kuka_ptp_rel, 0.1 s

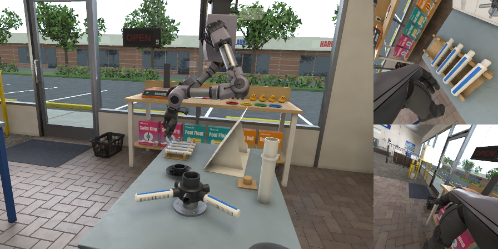R joints -51 58 106 -38 -39 134, 322 -527 214, 38 0 -93, 65 -71 27, 96, tips 15 -12 123, 26 105 124, 5 106 125, -16 106 122, -40 102 103. L joints -29 31 119 43 -69 -98, 286 354 123, 39 28 -88, 14 92 35, 34, tips 15 -23 124, 23 -71 125, 5 -71 125, -11 -40 66, -27 -38 60. Torso joints 602. Base. Camera 188 1588 497, -1 -97 -25, -100 0 4

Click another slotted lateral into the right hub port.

R: PTP_REL {A1 0.21, A2 -0.28, A3 0.04, A4 0.12, A5 0.05, A6 -0.42}
L: PTP_REL {A1 0.03, A2 0.14, A3 -0.02, A4 0.08, A5 0.05, A6 0.04}
L: GRIP(34.1)
SET_base({forward 1.3, left -5.3, turn_left -0.19})
